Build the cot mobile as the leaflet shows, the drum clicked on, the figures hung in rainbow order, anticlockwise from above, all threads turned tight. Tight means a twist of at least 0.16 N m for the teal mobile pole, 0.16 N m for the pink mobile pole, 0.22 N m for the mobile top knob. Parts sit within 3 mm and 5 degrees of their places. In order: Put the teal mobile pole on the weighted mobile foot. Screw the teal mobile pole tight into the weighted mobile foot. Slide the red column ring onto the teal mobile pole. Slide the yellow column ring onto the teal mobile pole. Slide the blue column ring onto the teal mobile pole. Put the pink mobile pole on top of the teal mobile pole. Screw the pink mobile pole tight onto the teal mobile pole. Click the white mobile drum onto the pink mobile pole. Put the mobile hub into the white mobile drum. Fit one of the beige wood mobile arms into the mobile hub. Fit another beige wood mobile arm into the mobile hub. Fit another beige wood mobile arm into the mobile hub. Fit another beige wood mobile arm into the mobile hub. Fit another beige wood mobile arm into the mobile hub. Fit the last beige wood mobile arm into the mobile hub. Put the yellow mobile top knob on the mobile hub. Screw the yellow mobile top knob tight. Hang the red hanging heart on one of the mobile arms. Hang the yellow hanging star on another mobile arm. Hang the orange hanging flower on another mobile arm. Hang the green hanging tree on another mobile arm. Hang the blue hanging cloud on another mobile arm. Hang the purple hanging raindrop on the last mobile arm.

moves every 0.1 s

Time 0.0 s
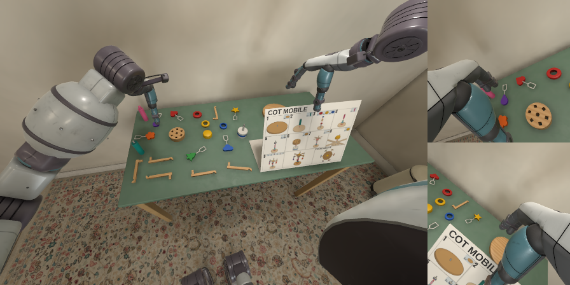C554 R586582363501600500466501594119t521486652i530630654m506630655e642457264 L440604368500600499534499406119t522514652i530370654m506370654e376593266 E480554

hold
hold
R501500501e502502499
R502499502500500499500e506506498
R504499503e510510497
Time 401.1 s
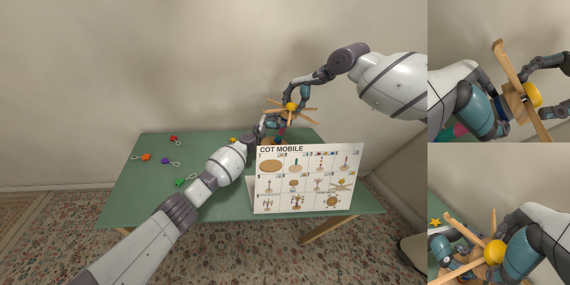C544 R600588410501600500464501593061t521517654i534599655m509598654e654553284 L597609409599486505505500400030t521476653i521407655m509444578e471624295 E498543

R500500500500458501500
R500500501500458501500t500503500i500499500e484503521
R500500501500456501500t500506500i500496500m500496500
R499500500500453500500t500507500i500495500m500495500
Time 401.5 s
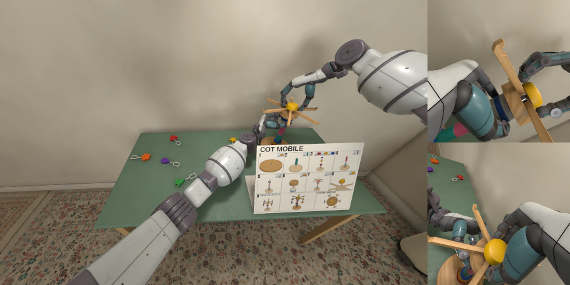C544 R600588410501600500418500558058t521519654i534597655m509598654e648554292 L597609409599486505505500400030t521476653i521407655m509444578e470624295 E498543

R498500500500449500500i500495500m500495500
R499501500499445500500t500500499i500499500m501500500
R498500500499448500500t500504499i500497499m500498499
R498499500499466499500t500508499i500495499m500496499
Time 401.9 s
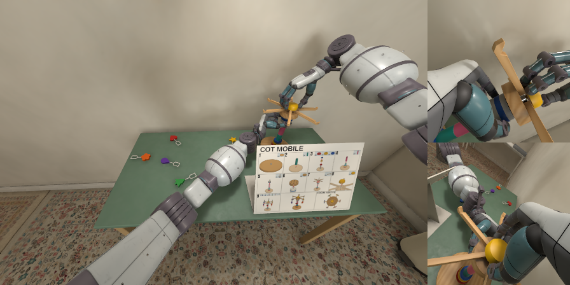C544 R600588410499600501401499490050t522524653i534593655m509594654e631553309 L597609409599486505505500400030t521476653i522407655m509444578e471624295 E498543

R499499500t500511499i500494499m500495499
hold
Rt500510498i499494499m500496499
hold
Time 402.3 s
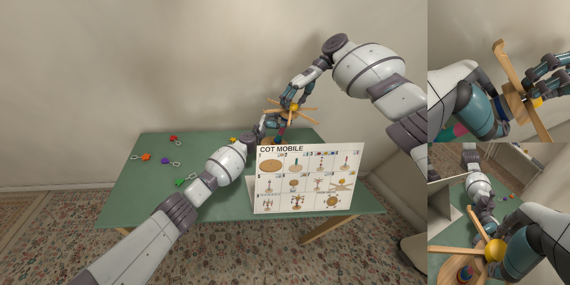C544 R600588410500600500402500478047t521525653i534592654m509592654e626551313 L597609409599486505505500400030t521476653i522407655m509444578e470624295 E498543

R499500500500514500500
R500500500500536500500
R502499499500550500500e550513454
R501499498500553501500
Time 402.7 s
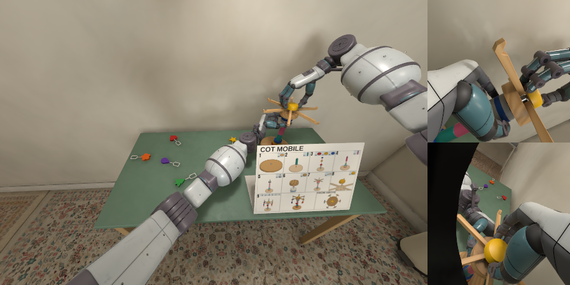C544 R600588410501600499402501518045t520526653i534592654m509591653e637555303 L597609409599486505505500400030t521476653i522407655m509444578e470624295 E498543

R500499499501551501500
R499499499501548501500
R499499499501545501500t503510499m500497500e526495468
R499499500501544501500
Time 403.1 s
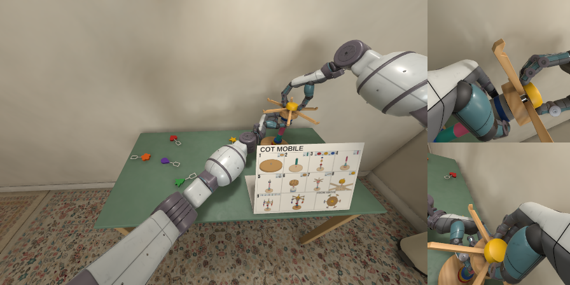C544 R600588410501600499435501576045t520526653i534592654m509591653e651556288 L597609409599486505505500400030t521476653i522407655m509444578e470624295 E498543

R499499500501543500500
R498499500501542500500t502509499i499496500m500498500
R499499500501542500500t502507499m500499500
R499499500501544500500t502506499i500497500
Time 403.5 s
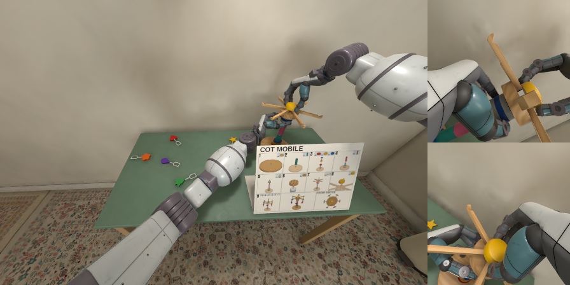C544 R600588410500600499488501599046t521525653i533592655m509590654e654554284 L597609409599486505505500400030t521476653i521407655m509444578e471624295 E498543

R499500501500547499500t502504500i500498500m500501500
R498500501500551499500t502503500i500499500
R498500501500555499500
R498500501500558499500t501502500e465503540
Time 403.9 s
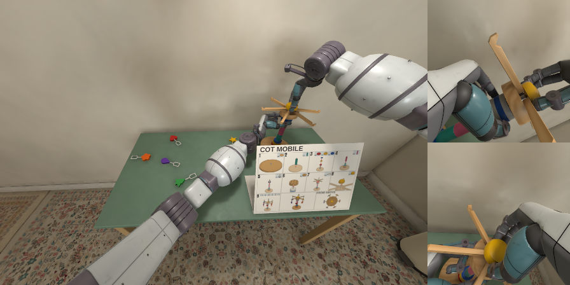C544 R600588410499600500554501584047t521524653i534591655m509591654e648556292 L597609409599486505505500400030t521476653i521407655m509444578e471624295 E498543

R499499501499559499500t500501500i500501500m500499500
R499499501499527498500t500500499m500501500
R499500501499482498500t501500500i500502500e510498490
R502499500500451499500t502499500i500502500
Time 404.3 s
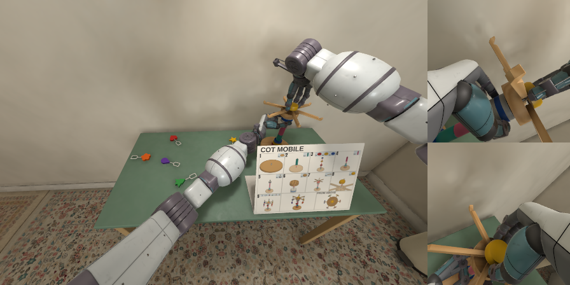C544 R600588410500600499580500560048t519523653i534592655m508591654e641556299 L597609409599486505505500400030t521476653i521407655m509444578e472624294 E498543

R502499499501442500500t502498500i500503500m501504500e536495460
R500499500501444500500t501495500i500506500m501508501e530492465
R499500500501448500500t501494500
R499499500501452501500t501496500e515497480
